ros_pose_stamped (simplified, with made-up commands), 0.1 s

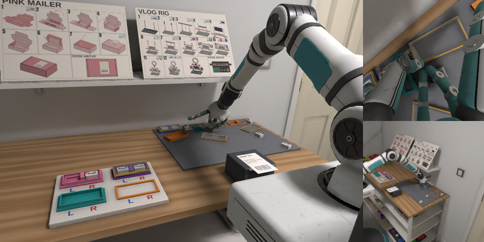R 834 -125 40, 59 -1 -81, -81 0 -59, 8, tips 0 -12 147, 108 -35 134, 7 9 147, -8 10 147, -109 -35 133. Base. Camera -149 446 453, 87 -36 -34, -37 -93 4
pose: {position: {x: 0.8336, y: -0.1253, z: 0.0397}, orientation: {x: -0.670, y: 0.675, z: -0.220, w: 0.217}}
gripper: {position: 0.0081}
thumb: {thumb_x: 0.0000, thumb_y: -0.0123, thumb_z: 0.1469}
index: {index_x: 0.1081, index_y: -0.0352, index_z: 0.1335}
middle: {middle_x: 0.0070, middle_y: 0.0093, middle_z: 0.1467}
ring: {ring_x: -0.0078, ring_y: 0.0095, ring_z: 0.1470}
little: {little_x: -0.1087, little_y: -0.0351, little_z: 0.1330}
base: {forward: 0.0000, left: 0.0000, turn_left: 0.000}

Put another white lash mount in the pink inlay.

pose: {position: {x: 0.8259, y: -0.1300, z: 0.0385}, orientation: {x: -0.674, y: 0.678, z: -0.209, w: 0.206}}
gripper: {position: 0.0074}
index: {index_x: 0.1109, index_y: -0.0361, index_z: 0.1309}
middle: {middle_x: 0.0068, middle_y: 0.0090, middle_z: 0.1461}
ring: {ring_x: -0.0073, ring_y: 0.0090, ring_z: 0.1463}
little: {little_x: -0.1118, little_y: -0.0363, little_z: 0.1299}
base: {forward: -0.0002, left: 0.0002, turn_left: 0.000}
